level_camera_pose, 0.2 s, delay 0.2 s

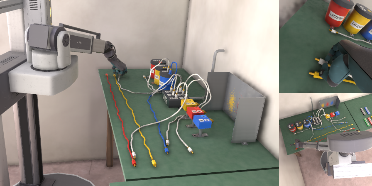R -99 705 2019, -12 96 27, 99 14 -5, 0, tips 18 37 104, 19 58 104, 6 34 79, -8 30 72, -18 31 64. Base. Camera 1518, 2 38 93, 100 -5 0
R475676755488596527599514495000t500500500i500500500m500500500r500500500l500500500 B500500500

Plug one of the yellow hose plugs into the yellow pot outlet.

R475672755488596527599514495000t500503498i500495498m500499495r500499494l501500497
